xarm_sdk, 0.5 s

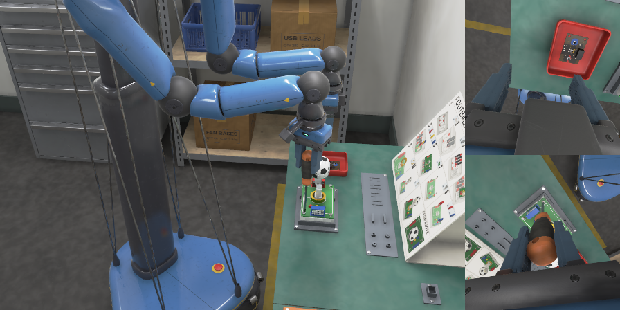R 493 108 208, 0 0 -100, -99 -14 0, 33. L 342 408 116, 0 0 -100, 59 -81 0, 84. Base. Camera 1123 -775 1045, -57 56 -60, 72 70 -3
right.set_servo_cartesian([492.6, 108.3, 208.1, -179.9, -0.1, -82.0])
right.set_gripper_position(300)
left.set_servo_cartesian([341.6, 407.5, 115.6, 179.9, -0.2, 35.9])
left.set_gripper_position(760)
base.move(0.0, 0.0, 0.0)

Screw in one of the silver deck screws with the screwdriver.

right.set_servo_cartesian([492.2, 110.0, 209.1, -180.1, -0.1, -14.3])
right.set_gripper_position(0)
left.set_servo_cartesian([341.6, 407.7, 115.6, 179.9, -0.2, 35.9])
base.move(0.0, 0.1, 0.0)
